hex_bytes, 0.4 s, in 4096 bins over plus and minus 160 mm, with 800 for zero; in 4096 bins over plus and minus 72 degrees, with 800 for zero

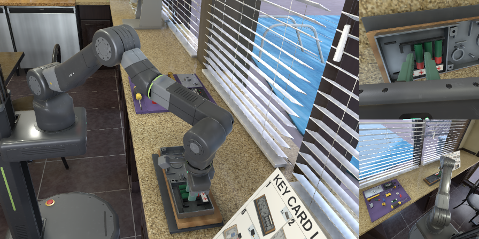R 63 613 636, -5 97 24, -20 -24 95, 18. Base. Camera 1544, 3 51 86, 100 -5 0

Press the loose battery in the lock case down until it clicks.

7FC7AE7B79428017F6D50800800800
